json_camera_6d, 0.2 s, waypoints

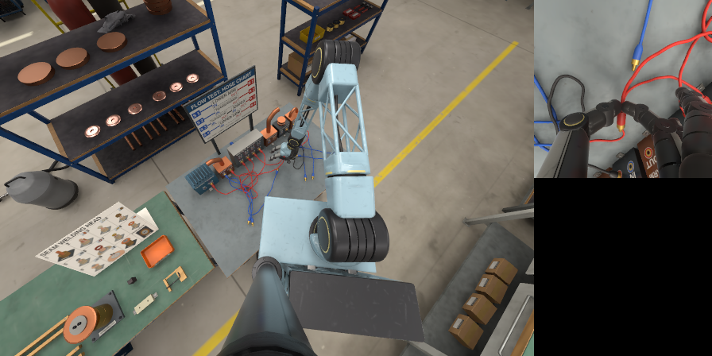R 121 -140 1249, -16 31 94, -98 -19 -10, 0, tips 0 -14 174, 30 95 176, 0 6 175, -30 95 176. Base. Head 5 68. Camera 1179, 0 -38 -92
{"arm": {"position": [0.121, -0.140, 1.249], "rotation": [-0.148, 0.931, -0.335, -0.976, -0.193, -0.104], "gripper": 0.000, "thumb": [0.000, -0.014, 0.174], "index": [0.030, 0.095, 0.176], "middle": [0.000, 0.006, 0.175], "ring": [-0.030, 0.095, 0.176]}, "base": [0.000, 0.000, 0.000], "head": [0.096, 1.179]}

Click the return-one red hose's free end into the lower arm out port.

{"arm": {"position": [0.124, -0.152, 1.254], "rotation": [-0.027, 0.940, -0.340, -0.984, -0.085, -0.157], "gripper": 0.000, "thumb": [0.000, 0.002, 0.167], "index": [0.030, 0.095, 0.176], "middle": [0.000, -0.018, 0.162], "ring": [-0.030, 0.094, 0.176]}, "base": [0.000, 0.000, 0.000], "head": [0.093, 1.178]}
